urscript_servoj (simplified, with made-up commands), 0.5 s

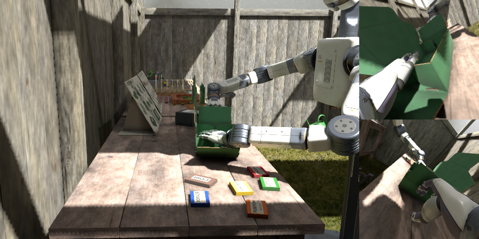R joints 59 58 -76 80 141 -59 -90, 538 -233 65, 5 40 -91, 10 91 41, 53, tips 15 13 124, 24 81 126, 7 81 126, -10 41 66, -21 39 59. L joints 38 38 -51 81 111 -41 -62, 581 90 14, 12 -48 -87, -40 78 -48, 29, tips 55 -104 75, 27 -143 97, 4 -154 102, -17 -145 97, -40 -122 86. Torso joints 660. Base. Camera 789 1378 428, -4 -98 -21, -100 4 0
right: servoj([1.0351, 1.0116, -1.3190, 1.3949, 2.4546, -1.0265, -1.5650])
right: rq_move(113)
right: set_thumb([0.015, 0.013, 0.124])
right: set_index([0.024, 0.081, 0.126])
right: set_middle([0.007, 0.081, 0.126])
right: set_ring([-0.010, 0.041, 0.066])
right: set_little([-0.021, 0.039, 0.059])
left: servoj([0.6652, 0.6607, -0.8916, 1.4132, 1.9330, -0.7149, -1.0853])
left: rq_move(177)
left: set_thumb([0.055, -0.104, 0.075])
left: set_index([0.027, -0.143, 0.097])
left: set_middle([0.004, -0.154, 0.102])
left: set_ring([-0.017, -0.145, 0.097])
left: set_little([-0.040, -0.122, 0.086])
set_torso([0.660])
set_base([0.000, 0.000, 0.0000])

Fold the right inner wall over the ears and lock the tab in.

right: servoj([0.8414, 0.8926, -1.0995, 1.3394, 2.6059, -1.0479, -1.6934])
right: rq_move(114)
right: set_ring([-0.010, 0.041, 0.065])
left: servoj([0.6469, 0.6460, -0.8944, 1.3771, 1.9431, -0.7284, -1.1119])
left: rq_move(170)
left: set_thumb([0.059, -0.102, 0.076])
left: set_middle([0.004, -0.153, 0.103])
left: set_little([-0.041, -0.116, 0.092])
set_torso([0.659])
set_base([0.000, 0.000, 0.0002])
